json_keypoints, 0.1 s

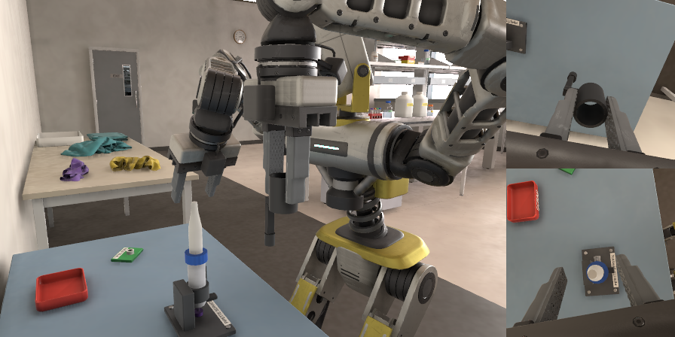R 445 -26 1030, -3 -50 -87, -100 4 1, 59. L 483 260 1104, 0 0 -100, 15 99 0, 32. Base. Camera 755 553 1208, -60 -77 -20, -79 61 0
{"right": {"points": [448.2, 33.5, 1133.6, 484.3, -27.9, 1029.4, 405.8, -24.7, 1029.9]}, "left": {"points": [483.2, 260.5, 1223.8, 487.4, 285.8, 1103.7, 479.5, 234.2, 1103.9]}, "base": [0.0, 0.0, 0.000]}

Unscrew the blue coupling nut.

{"right": {"points": [447.9, 35.8, 1086.4, 484.8, -25.9, 982.6, 406.2, -22.7, 982.6]}, "left": {"points": [484.0, 260.8, 1224.1, 487.3, 279.8, 1104.0, 481.5, 241.6, 1104.1]}, "base": [-0.1, 0.0, 0.000]}
